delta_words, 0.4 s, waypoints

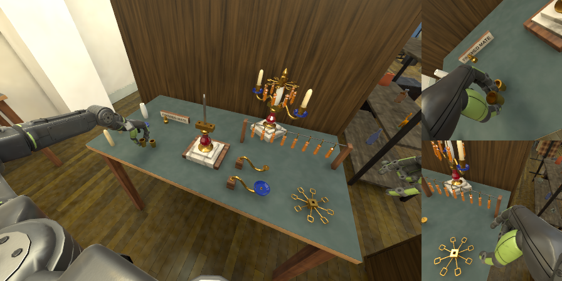R 478 369 248, -46 87 20, 41 0 91, 34, tips 15 13 124, 16 80 126, 6 43 74, -10 40 66, -21 39 59. L -315 495 549, 0 100 1, -43 1 -90, 21, tips 15 -27 124, 24 -63 126, 6 -64 125, -10 -41 57, -21 -40 52. Base. Head 24 42. Camera 571, 0 67 74, 100 0 0

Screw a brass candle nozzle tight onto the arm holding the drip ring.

R right 1 close 1t500500500i500500500m500500500r500500500l500500500 L right 98 up 12 near 54 tipaway 1 ccw 1 tipleft 1 close 14t502485496i498508497m500506498r500499499l500500500 B500500500
